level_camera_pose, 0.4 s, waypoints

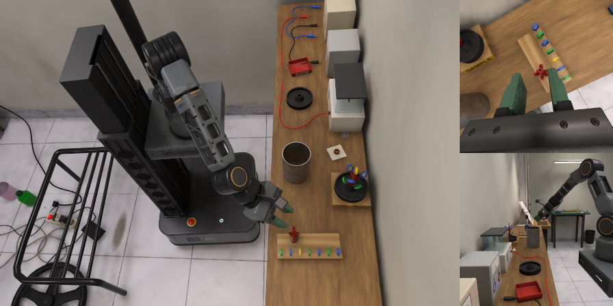R 6 877 329, 64 72 -28, -41 1 -91, 34. Base. Camera 1028, -13 84 52, 99 15 0
R501719332564572472459501409034 B500500500

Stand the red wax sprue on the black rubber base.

R510730327564571471458500409034
